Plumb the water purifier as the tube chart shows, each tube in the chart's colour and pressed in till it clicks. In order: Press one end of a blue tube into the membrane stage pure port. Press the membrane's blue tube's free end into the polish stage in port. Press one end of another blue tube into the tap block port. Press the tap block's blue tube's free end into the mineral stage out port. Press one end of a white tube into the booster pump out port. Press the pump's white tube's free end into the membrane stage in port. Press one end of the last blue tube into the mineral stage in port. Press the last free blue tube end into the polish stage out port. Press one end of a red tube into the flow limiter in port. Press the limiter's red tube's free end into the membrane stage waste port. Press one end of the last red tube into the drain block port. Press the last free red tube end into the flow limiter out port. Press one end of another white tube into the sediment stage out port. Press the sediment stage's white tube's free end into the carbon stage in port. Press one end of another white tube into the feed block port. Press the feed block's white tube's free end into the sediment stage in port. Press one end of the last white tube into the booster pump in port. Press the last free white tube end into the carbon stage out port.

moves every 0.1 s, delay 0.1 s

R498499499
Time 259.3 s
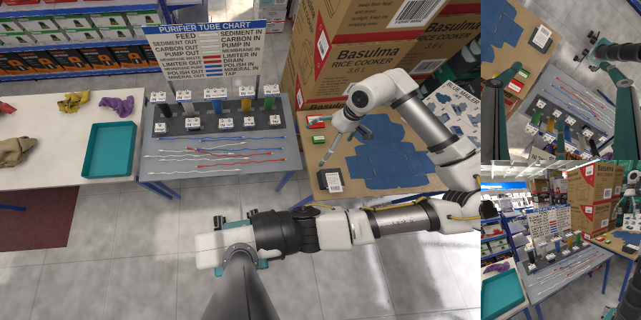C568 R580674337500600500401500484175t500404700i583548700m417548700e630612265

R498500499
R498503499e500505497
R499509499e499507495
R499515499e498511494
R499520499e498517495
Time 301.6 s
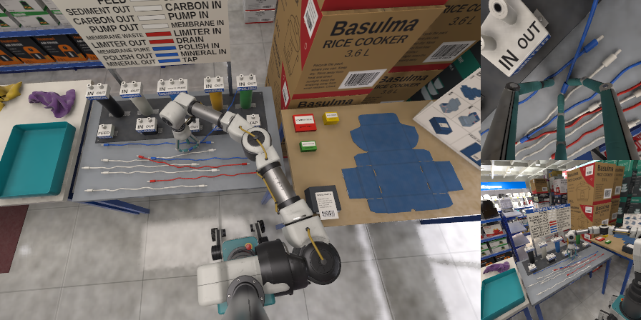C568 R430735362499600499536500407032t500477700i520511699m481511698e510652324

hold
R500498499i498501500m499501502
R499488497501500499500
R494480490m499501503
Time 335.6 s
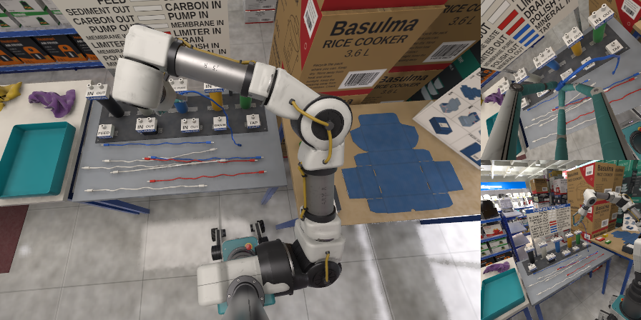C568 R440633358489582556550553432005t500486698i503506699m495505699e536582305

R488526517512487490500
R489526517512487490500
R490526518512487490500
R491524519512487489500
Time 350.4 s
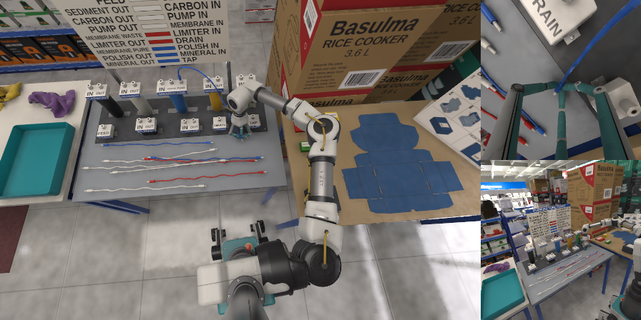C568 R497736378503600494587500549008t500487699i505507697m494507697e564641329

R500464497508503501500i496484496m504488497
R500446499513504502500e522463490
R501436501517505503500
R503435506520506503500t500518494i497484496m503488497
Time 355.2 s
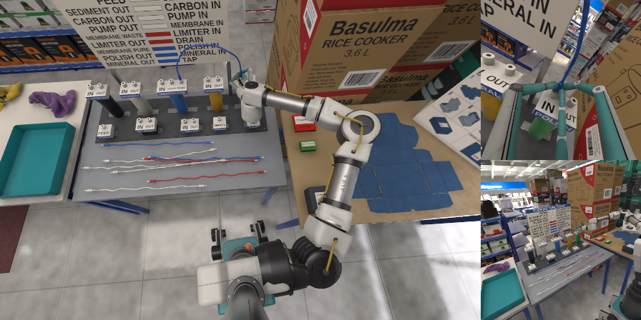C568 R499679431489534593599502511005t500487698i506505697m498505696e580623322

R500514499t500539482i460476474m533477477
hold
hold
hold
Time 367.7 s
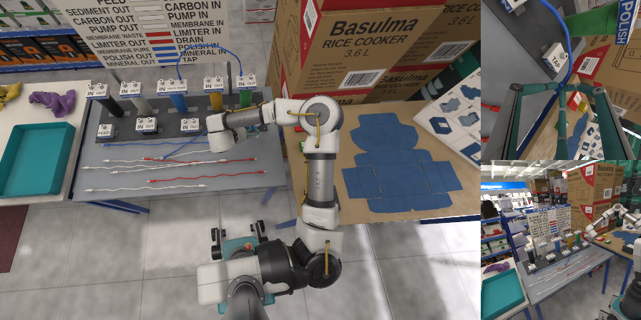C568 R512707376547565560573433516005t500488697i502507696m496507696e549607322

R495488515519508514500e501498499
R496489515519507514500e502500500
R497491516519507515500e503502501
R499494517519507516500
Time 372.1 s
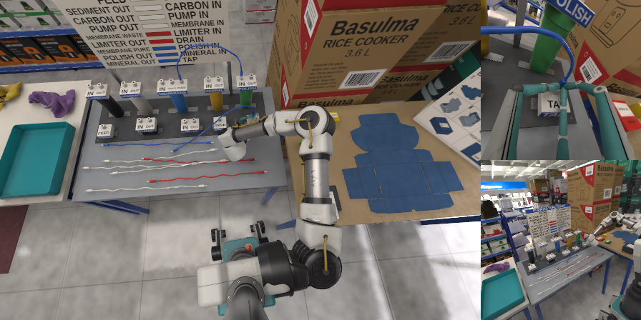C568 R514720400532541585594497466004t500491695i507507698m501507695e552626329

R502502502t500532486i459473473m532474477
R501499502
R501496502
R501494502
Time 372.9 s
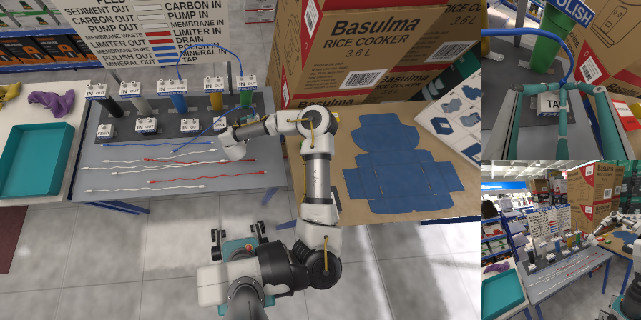C568 R514719398532542585594496466003t500491696i506506697m500506696e553624328

hold
hold
hold
hold
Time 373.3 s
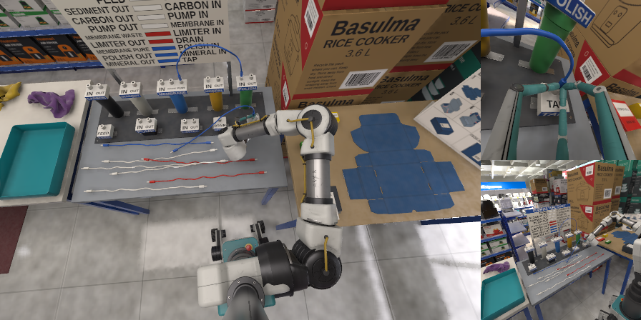C568 R514719398532542585594496466003t500491696i506506697m500506696e553624327

hold
hold
hold
hold
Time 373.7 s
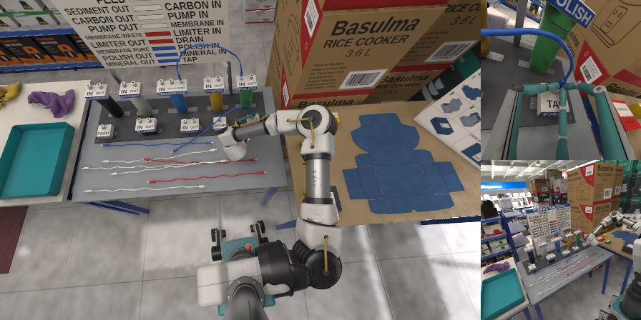C568 R514719398532542585594496466003t500491696i506506697m500506696e553624327

hold
hold
hold
hold
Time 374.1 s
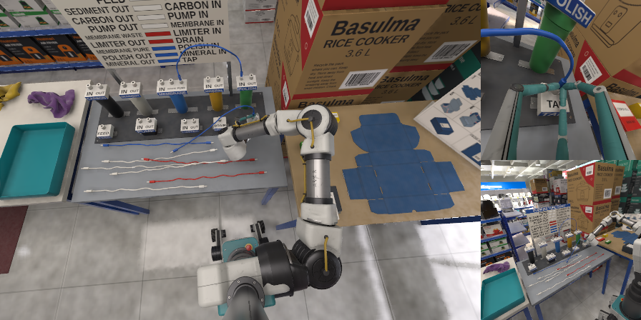C568 R514719398532542585594496466003t500491696i506506697m500506696e553624327

hold
hold
hold
hold
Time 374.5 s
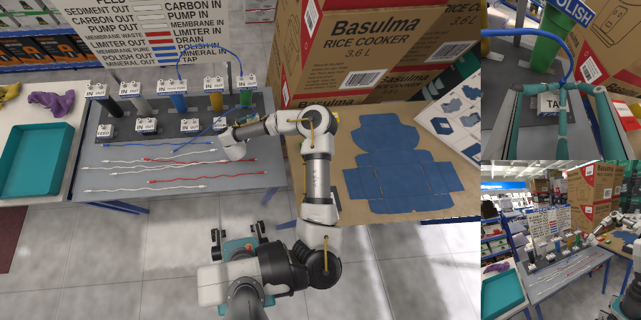C568 R514719398532542585594496466003t500491696i506506697m500506696e553624327

hold
hold
hold
hold
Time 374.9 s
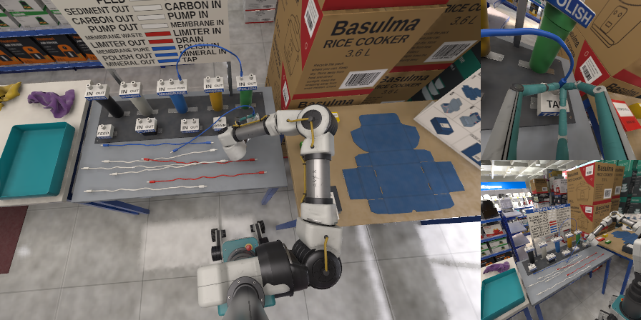C568 R514719398532542585594496466003t500491696i506506697m500506696e553624327

hold
hold
hold
hold
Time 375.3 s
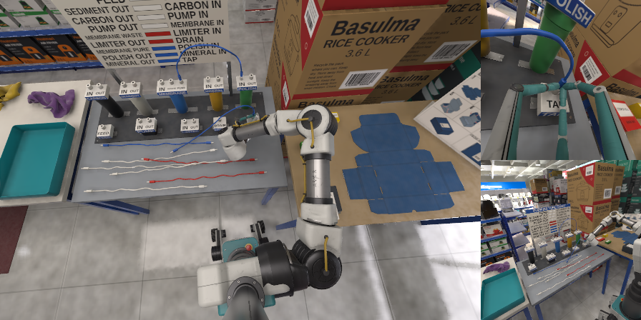C568 R514719398532542585594496466003t500491696i506506697m500506696e553624327

hold
hold
hold
hold
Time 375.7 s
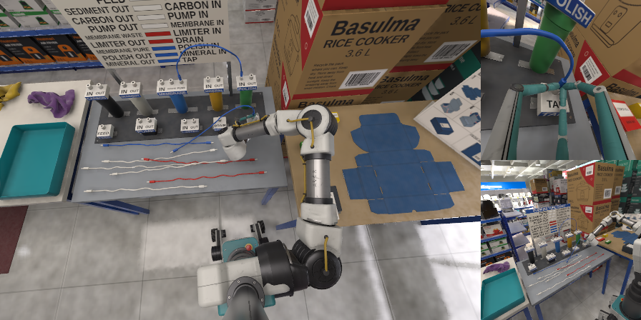C568 R514719398532542585594496466003t500491696i506506697m500506696e553624327

hold
hold
hold
R499499499500500500500
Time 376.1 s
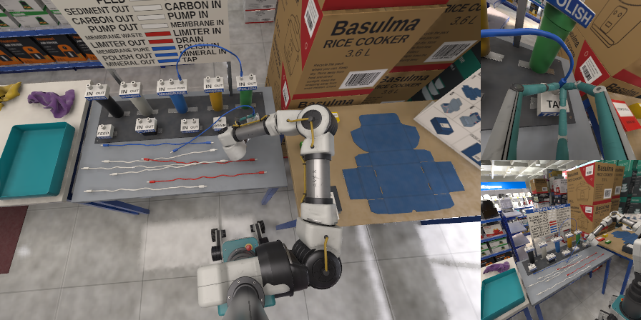C568 R514719398532542585594496466003t500491696i506506697m500506696e553624327

hold
hold
hold
hold
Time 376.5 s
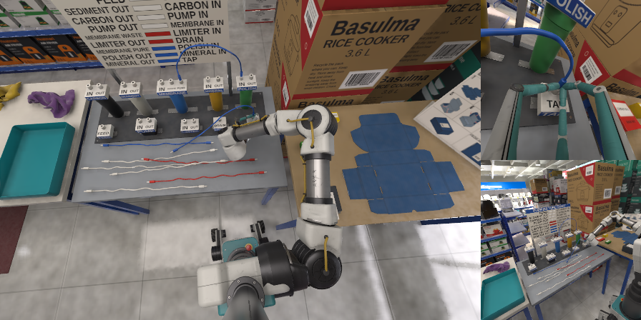C568 R514719398532542585594496466003t500491696i506506698m500506695e553624328

hold
R499499499m532476477
Ri461474473
Ri462474473m531476477
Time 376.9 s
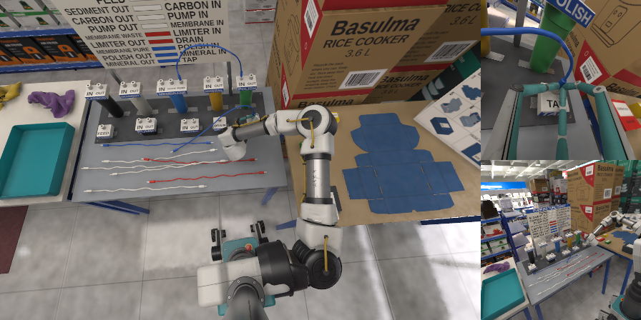C568 R514719398532542585594496466002t500491696i506506698m500506695e553624328

Rm530476477
Rt500531486i465476475m527477478
Rt500517493i481485487m512486490
Rt500497501i505498499m489499501
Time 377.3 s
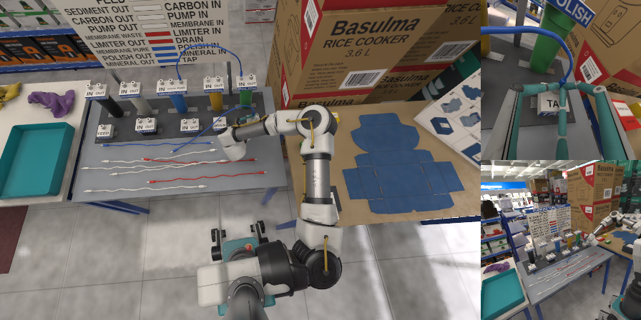C568 R514719398532542585594496466002t500491696i506506697m500505695e552624327

Rt500487503i518505502m477506505
Rt500485504i521506504m476512507
R500499500t500488503i518506504m479511507
Rt500497501i506503502m480511507
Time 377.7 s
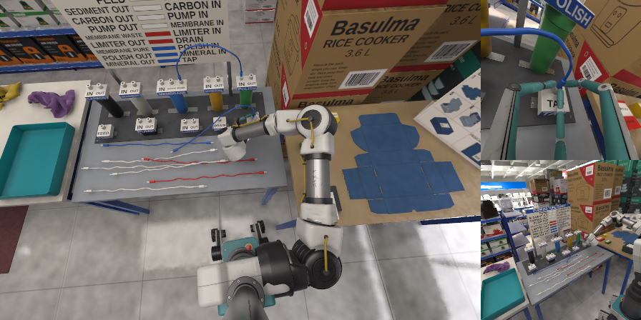C568 R513719398532542585594496466021t500479699i520510699m492503694e552624328

Rt500501500i498500500m479512508
R500499496i495499499m478513508
R497493487501500499500m476514508
R493485478500501501500i497499500m487508504
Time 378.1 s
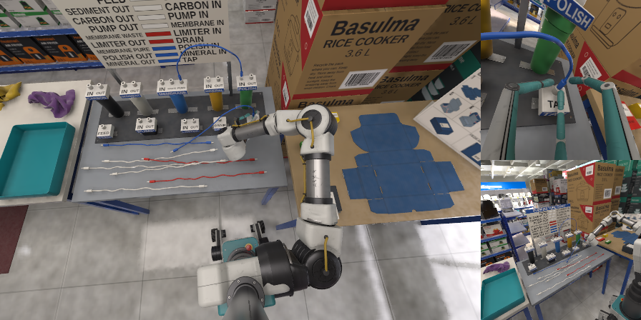C568 R513719398532542585594496466033t500477700i523512700m483510699e553624328

R488479469496502506500m495501501
R488477469492504511500m502498499
R491480476489506514500m508495498
R494484484487507516500i499500500m508495498
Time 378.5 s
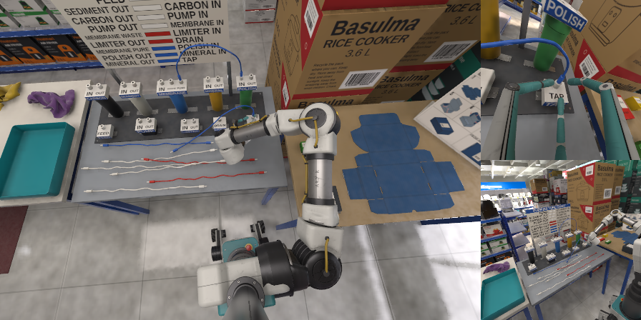C568 R510714389531547583594500465040t500477700i521511700m472516702e554620326

R495487488486508517500m506497498
R496488491485508517500
R496488491485509517500
R497488492485509516500
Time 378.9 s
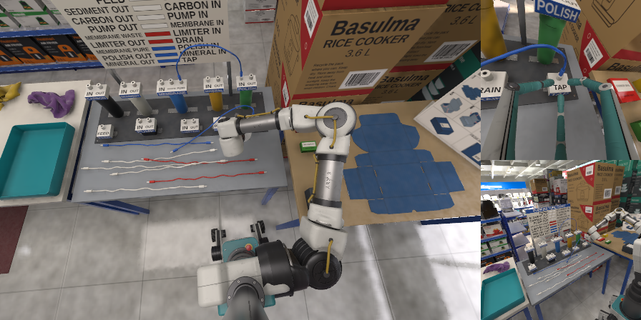C568 R508711384528564571589511456033t500477700i520511700m480512700e564617324

R496488492485510516500
R497488492484511515500e522503495
R496489492484511514500
R496489492484511514500
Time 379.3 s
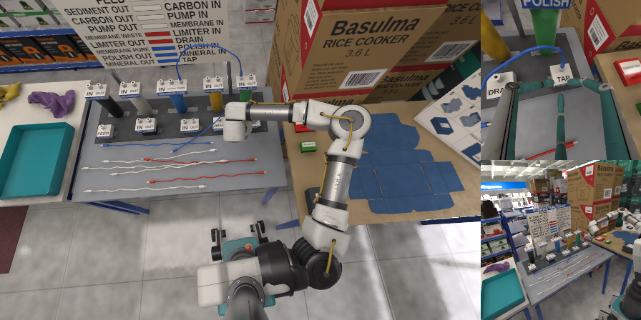C568 R507708380522580556581518444033t500477700i520511700m480512699e572618322

R496490492484511513500
R497490492484512513500
R497490492483513512500
R497490492483513511500
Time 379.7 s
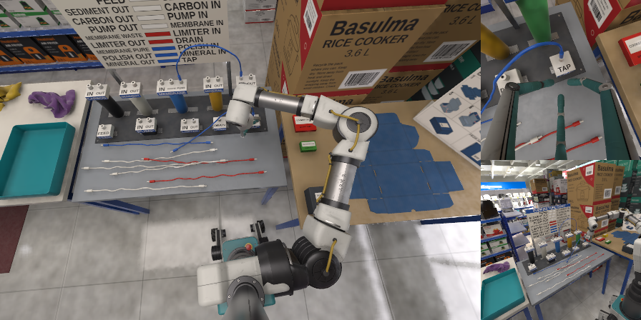C568 R505707377514592538570518430033t500477700i520511700m480512699e577620322

R496489493483513511500
R496490493483513510500
R497490492482513509500
R498492490484512508500
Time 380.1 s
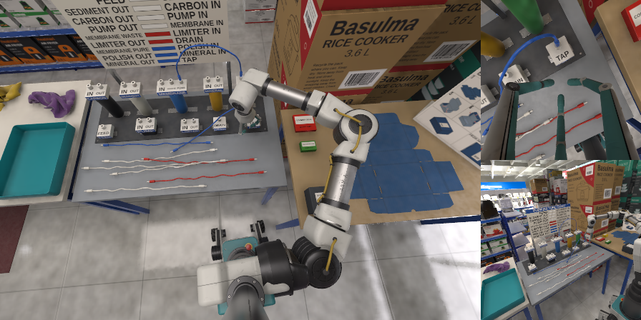C568 R504704374507598517556511418033t500477700i520511700m480512699e578623322

R499495483488509505500
R500497480492506503500
R500498483
hold
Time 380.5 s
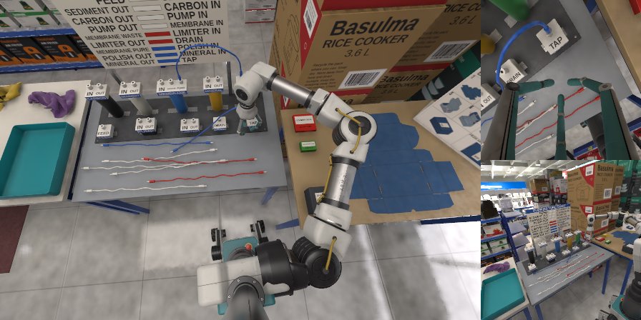C568 R503703368501600502546501411033t500477700i520511700m480512699e580626322

hold
hold
hold
B500504500
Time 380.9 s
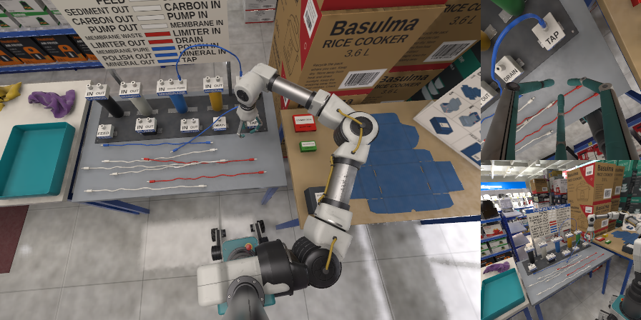C568 R503702366500600500545500411033t500477700i520511700m480512699e580626322

B499512500
B499522500
B498532500
B497541499
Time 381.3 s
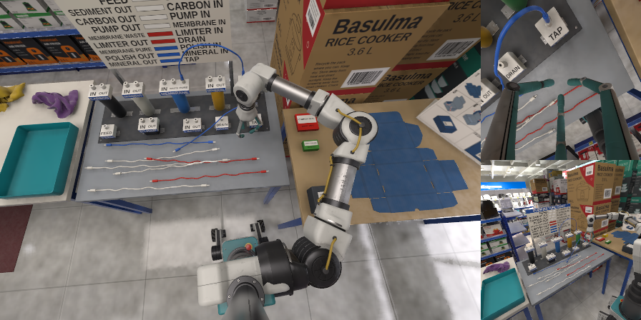C568 R501702366499600500545500411033t500477700i520511700m480512699e578626322

B497549499
B497555499
B496560499
B496564500
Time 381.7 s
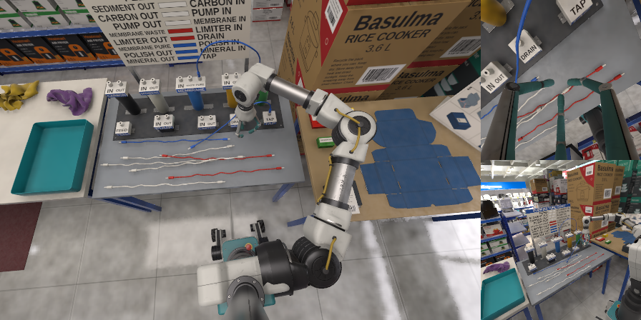C569 R501702366500600500545500411033t500477700i520511700m480512699e580626323

B496568500
B496569499
B496569499
B496568500
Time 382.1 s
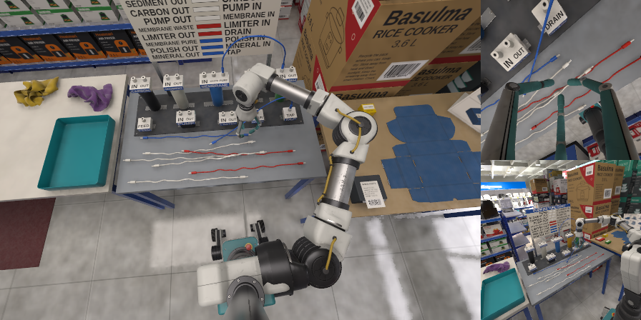C568 R502702366500600500545500411033t500477700i520511700m480512699e582626323

B496565500
B496560499
B496554499
B497547500
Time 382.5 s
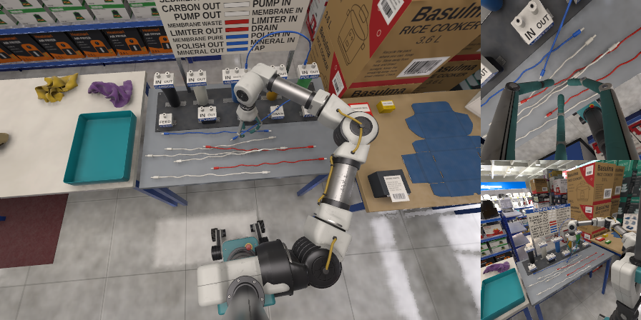C568 R504702366500600500545500411033t500477700i520511700m480512699e584626323

B498539500
B498530500
B498520500
B499510500
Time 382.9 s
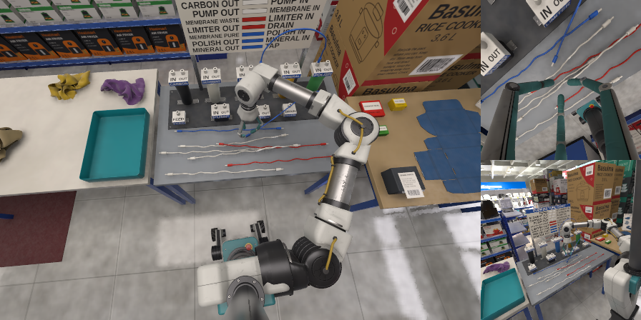C568 R505702366500600500545500411033t500477700i520511700m480512699e584627322

hold
hold
hold
hold
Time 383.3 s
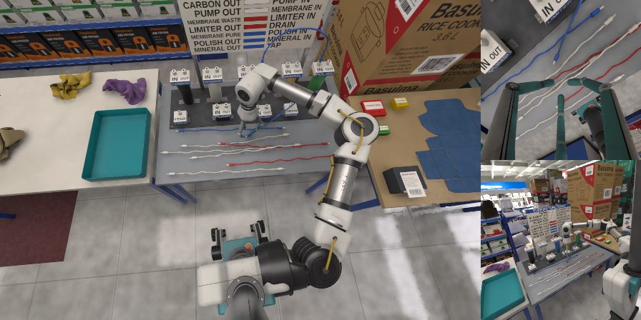C568 R504703366500600500545500411033t500477700i520511700m480512699e582627322

hold
hold
hold
hold
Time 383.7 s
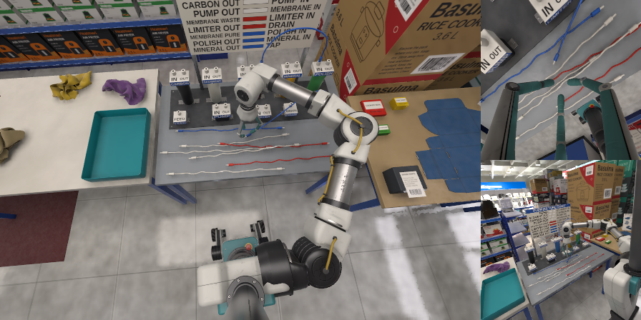C568 R503702366500600500545500411033t500477700i520511700m480512699e580626322

hold
R502515506500499500500
R505531513500498500500
R508548520500497500500
R509555524500496500500
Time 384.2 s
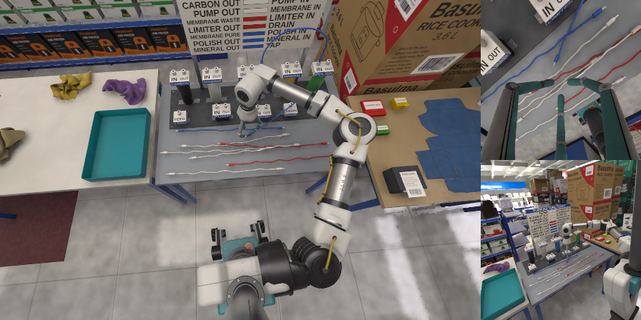C568 R504706368500600500546500411033t500477700i520511700m480512699e580629323

R509559525501495500500
R509559523501495500500
R507552517
R504541509
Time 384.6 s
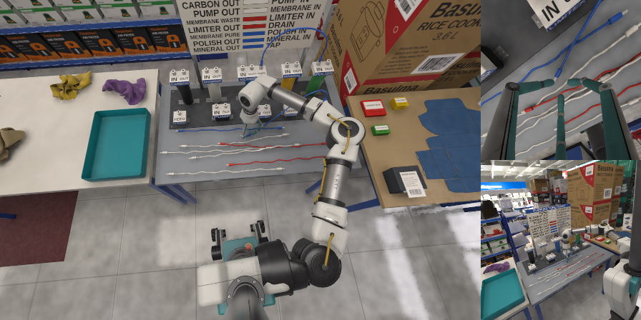C568 R507726376500600499550499414033t500477700i520511700m480512699e578639325

R501524503
R500511500
hold
hold
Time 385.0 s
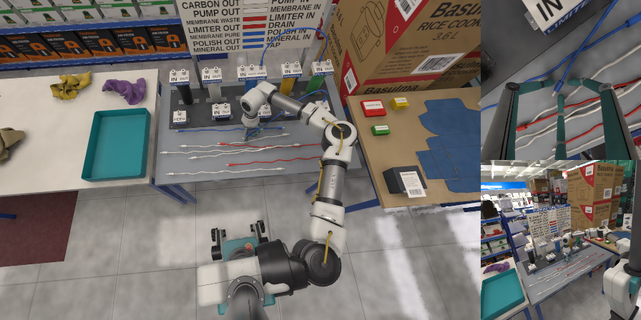C568 R508736379500600500551500414033t500477700i520511700m480512699e577644325

R499500499t500503500i497498500m502499500
Rt500505500i495497500m504497500
Rt500505500
Rt500505500i495497500m504498500
